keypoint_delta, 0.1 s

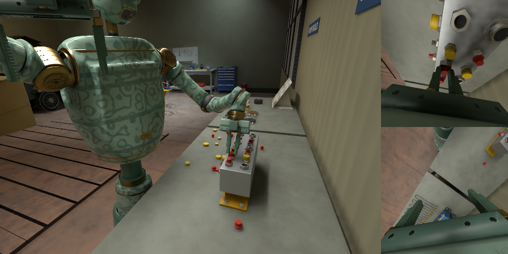R -201 12 313, 0 100 0, 88 0 47, 110. L 147 351 674, -17 91 -39, 92 1 -38, 18. Base. Camera 1395, -1 34 94, 100 4 0

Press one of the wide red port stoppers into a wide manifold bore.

R500500500 L500513500484500506517501493
